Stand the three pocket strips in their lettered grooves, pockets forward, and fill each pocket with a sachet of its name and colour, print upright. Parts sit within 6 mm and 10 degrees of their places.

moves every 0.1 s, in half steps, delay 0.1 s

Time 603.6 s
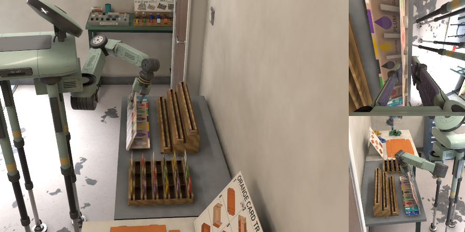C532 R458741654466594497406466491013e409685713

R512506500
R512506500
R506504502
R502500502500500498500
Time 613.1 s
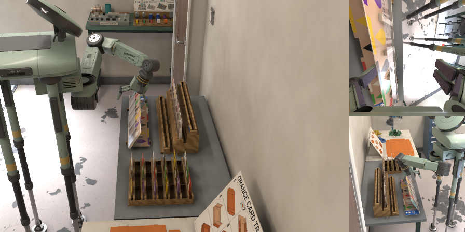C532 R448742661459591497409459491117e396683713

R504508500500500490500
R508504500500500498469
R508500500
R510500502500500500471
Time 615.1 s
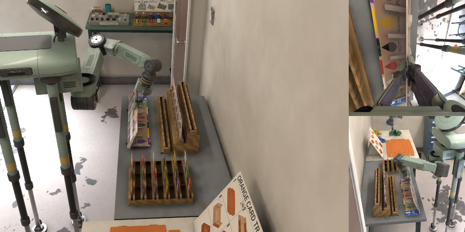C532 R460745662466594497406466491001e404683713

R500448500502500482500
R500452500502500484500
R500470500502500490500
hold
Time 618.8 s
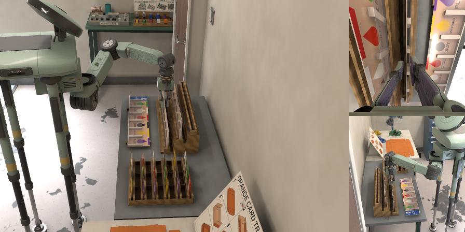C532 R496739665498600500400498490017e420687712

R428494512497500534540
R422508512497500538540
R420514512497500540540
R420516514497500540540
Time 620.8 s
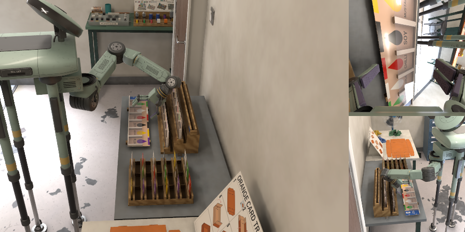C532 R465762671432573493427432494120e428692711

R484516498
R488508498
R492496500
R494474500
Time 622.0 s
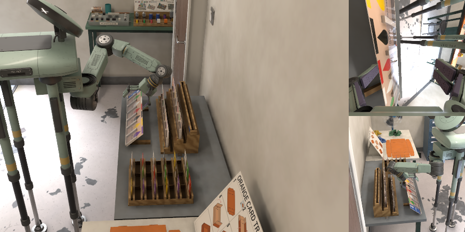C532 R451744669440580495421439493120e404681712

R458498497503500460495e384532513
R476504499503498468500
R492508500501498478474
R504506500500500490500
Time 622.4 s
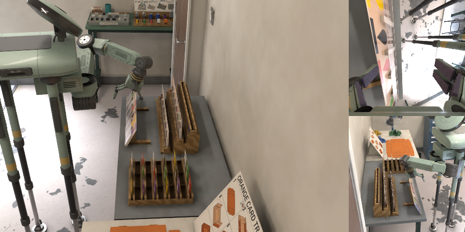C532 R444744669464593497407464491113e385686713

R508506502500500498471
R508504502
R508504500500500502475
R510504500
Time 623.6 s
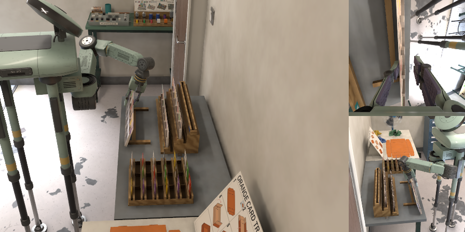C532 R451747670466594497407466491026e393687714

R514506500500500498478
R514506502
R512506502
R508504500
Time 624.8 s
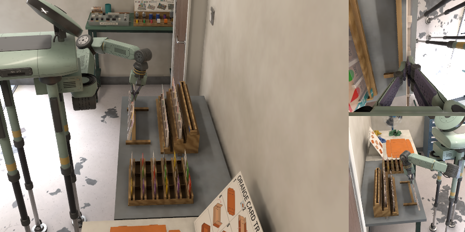C532 R455737670479598498403479491001e388685713

hold
R524472499500500496500e516480494
R548442499500500492500e538480495
R564424496502500492500e558486499
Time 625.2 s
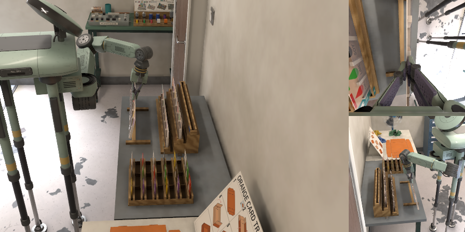C532 R460731670482598498402482491001e392683713

R568420496502500492500e566488496
R572416496500500490500
R570418494500500490500
R574422496502500490500
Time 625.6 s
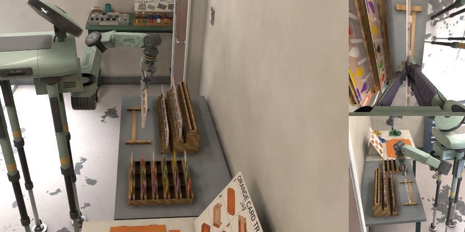C532 R475714669488599498401488491001e405678710

R582430496502500490500
R594450498502500490500
R602472500502500492500
R608488499504500494500
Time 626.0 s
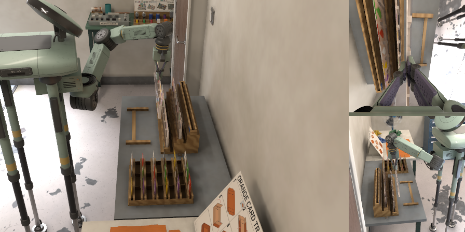C532 R494703668494600499401494491001e421673704

R612494499504500494500
R610496499504500492500
R606498500502500492500
R594506500502500494500
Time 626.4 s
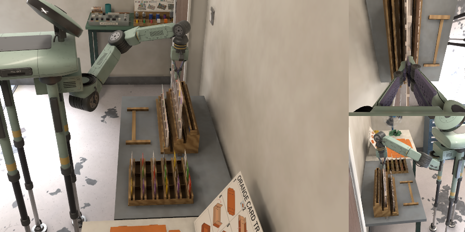C532 R518701668497600500400497490001e440672696

R578518500502500494500
R546534501e524510489
R516546502502500498500
R502552500
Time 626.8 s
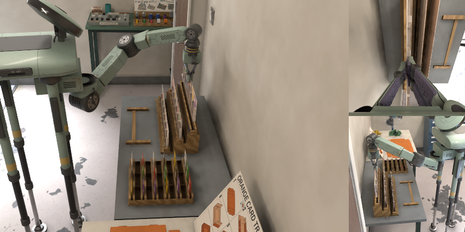C532 R528707668500600501400500490001e447675693

R500548500
R500534500
R500522500
R498516500
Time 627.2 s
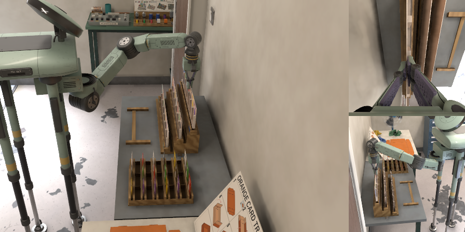C532 R529715668500600501400500490001e446678695

R500516500
R500512496
R502506492
R500506496498500498500
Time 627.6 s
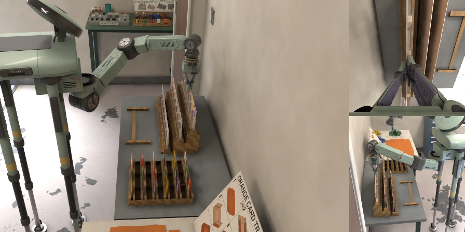C532 R529718667500600501400500490001e446679696

R500512502496500498500
R500522502496500500500
R500526502
R500518502
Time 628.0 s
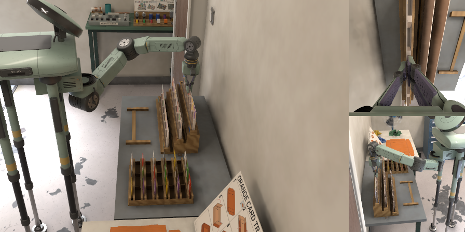C532 R529722668500600500400500490001e446681698

hold
hold
R500504502498500500510
hold
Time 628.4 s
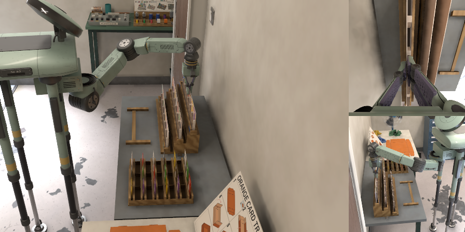C532 R528722668500600499400500491004e446682698

hold
hold
R500492500
R498462498502500500500
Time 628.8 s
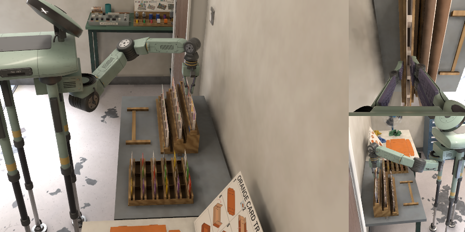C532 R528722668500600499400500490016e445682698

R496432490
R495440448
R498468406
R501492380
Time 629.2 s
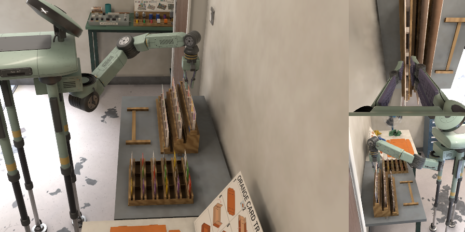C532 R528711658500600500400500491016e448676693

R501498376e549504461
R501502376e555512459
R501504374
R501502372
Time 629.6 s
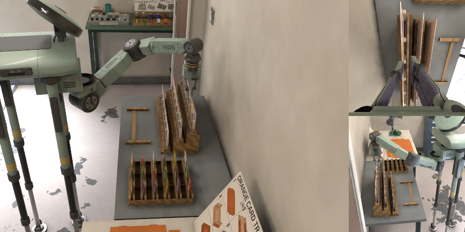C532 R528712628500600500400500491016e459676683

R499502374
R499504376
R501510378e554516429
R499520380e554528431
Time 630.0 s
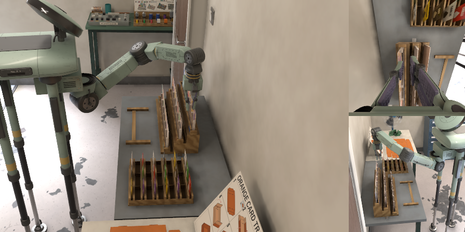C532 R528712604500600500400500491016e469676668

R497534384
R495544386
R493554388
R493558392
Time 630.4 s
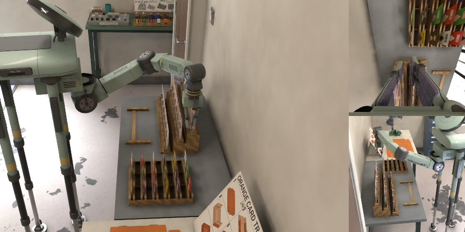C532 R527721580500600500400500490016e478681653

R493560390
R496558394
R494560396
R498556422
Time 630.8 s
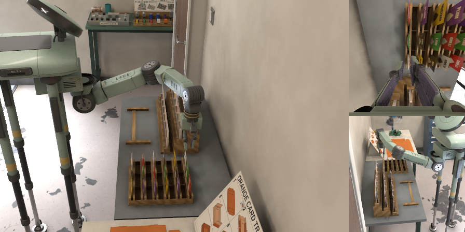C532 R526734557500600500400500490016e483687635

R501550446
R501530476
hold
hold
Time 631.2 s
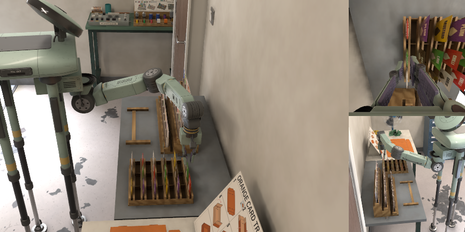C532 R525741549500600500400500490016e485690629

hold
R500534502
R500564502500500500484
R500552502
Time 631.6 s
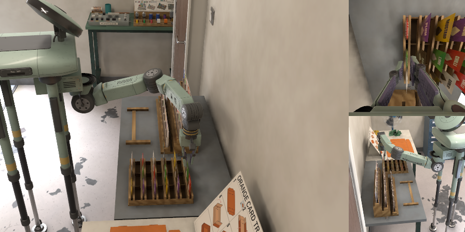C532 R525748550500600500400500491016e486693631

R500518502
hold
hold
hold
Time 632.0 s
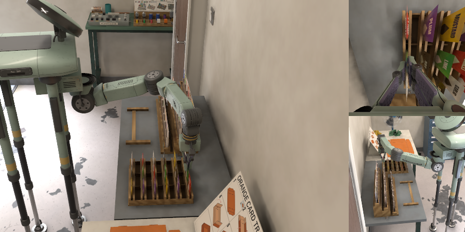C532 R525750550500600500400500490005e486694631

hold
hold
R500492500
R500450500
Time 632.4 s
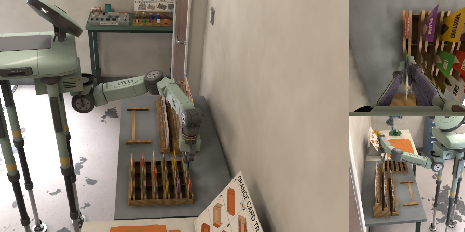C532 R525750550500600500400500490004e486694631

R500404500
R500376502
R500374512
R503386542500500500500
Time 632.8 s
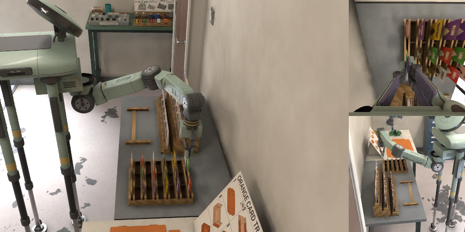C532 R526726551500600500400500490004e482684628

R506406574498500500500
R508430604496500500500
R509450620496500500500
R509460626496500502500
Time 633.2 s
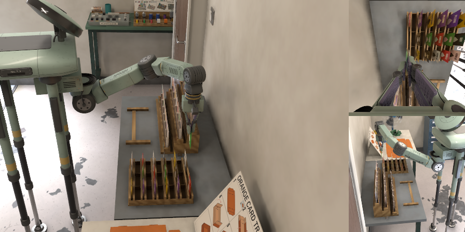C532 R527710571501600497400501490004e478677644

R509460630496500502500
R509462628496500500500
R507466630496500500500
R503476628
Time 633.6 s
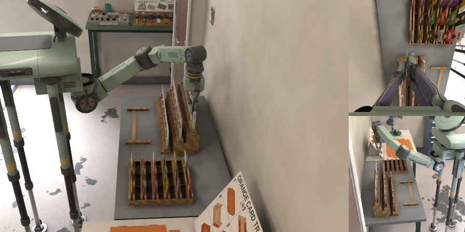C532 R529701598501600493400501491004e471675663

R499486632498500500500
R495496632498500500500
R493500634496500502500
R493500634
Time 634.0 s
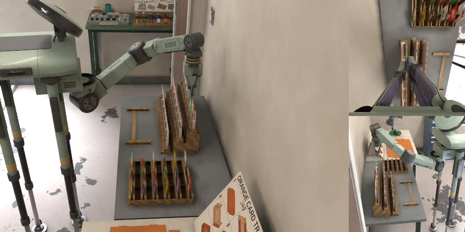C532 R528699626501600490400500491004e461677681

R493500634498500500500
R493502632498500500500
R491502632498500500500
R491500632498500500500
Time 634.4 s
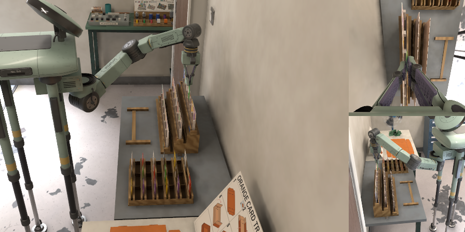C532 R526699655501599488400500491004e452681693

R493500630498500500500
R493500632498500500500
R493502634498500500500e470498519
R493504632498500500500e474486509
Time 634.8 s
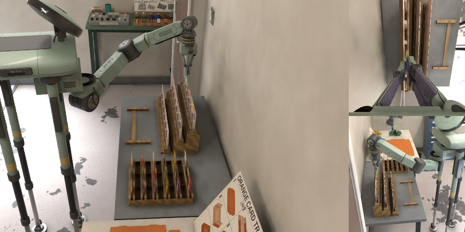C532 R524700687501599485400500491004e445683699

R495506630e484484500
R499514612e498494498
R502522592e506502498
R503524554
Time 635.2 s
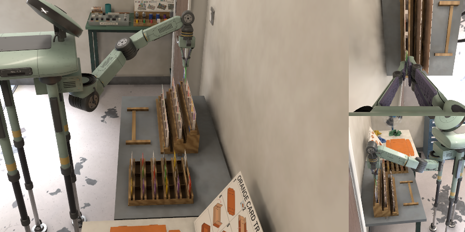C532 R524702708501599484400500491004e444682699

R503522524
R502516508500500500500
R500510504502498500500
R500514490516498502500
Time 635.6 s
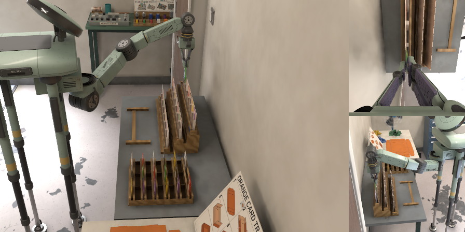C532 R524706712501599485400500490004e444683700

R501524476528500501500
R499542478522502501500
R498552488510500502500
R498538496
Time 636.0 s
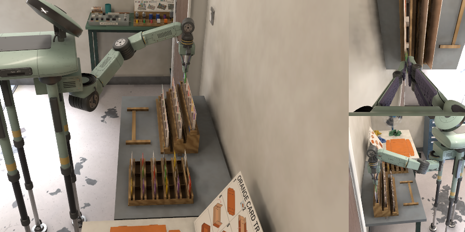C532 R524714708500600500400500490004e439684703

hold
hold
hold
R502500500500500500510
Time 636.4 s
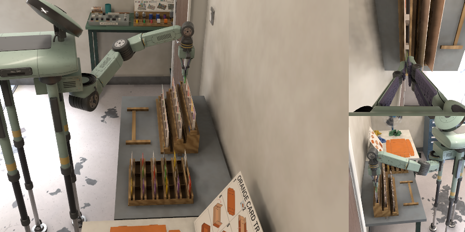C532 R523716708500600500400500490004e438685704

hold
hold
hold
R500496494
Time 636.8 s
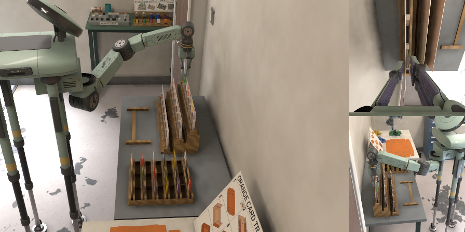C532 R524716708500600500400500490016e439685704

R499482462
R498468422
R501474390
R503492374
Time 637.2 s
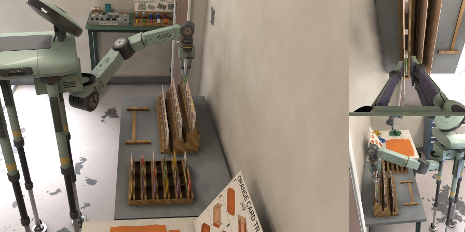C532 R524711694500600500400500490016e439682702

R507502366
R507502364
R505500364
R505502368
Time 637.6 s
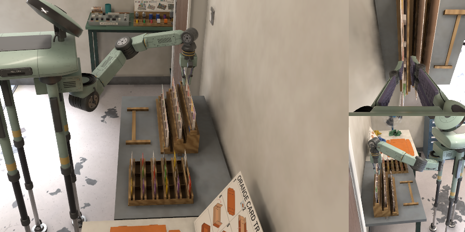C532 R525711664500600501400500490016e446679697

R505502368
R505502364
R507500366
R507502366e549482437
